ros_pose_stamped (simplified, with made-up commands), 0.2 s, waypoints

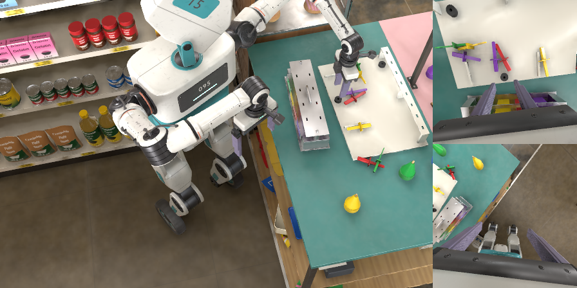R 373 14 367, 0 0 -100, 0 -100 0, 128. L 310 530 98, 0 -1 -100, 88 -48 0, 52. Base. Camera 964 -540 1728, -42 29 -86, 64 76 -6
right_pose: {position: {x: 0.3731, y: 0.0141, z: 0.3669}, orientation: {x: -1.000, y: 0.000, z: 0.000, w: 0.000}}
right_gripper: {position: 0.1280}
left_pose: {position: {x: 0.3105, y: 0.5295, z: 0.0982}, orientation: {x: 0.861, y: 0.509, z: -0.005, w: 0.004}}
left_gripper: {position: 0.0515}
base: {forward: 0.0000, left: 0.0000, turn_left: 0.000}

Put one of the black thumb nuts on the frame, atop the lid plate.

right_pose: {position: {x: 0.3725, y: 0.0143, z: 0.3667}, orientation: {x: -1.000, y: 0.000, z: 0.000, w: 0.000}}
left_pose: {position: {x: 0.3125, y: 0.5331, z: 0.0677}, orientation: {x: 0.861, y: 0.508, z: 0.000, w: 0.004}}
